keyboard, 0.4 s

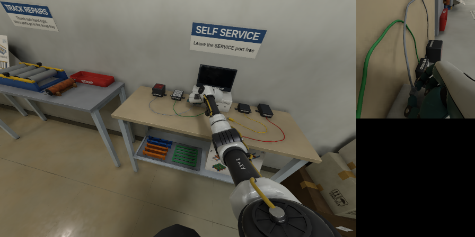R 150 503 761, 16 70 70, -98 3 19, 6, tips 21 32 107, 18 59 107, 7 45 63, -10 43 56, -22 41 51. Base. Head -35 35. Camera 548, 5 65 75, 100 -7 0

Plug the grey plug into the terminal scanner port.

> d4 f1 w7 x6
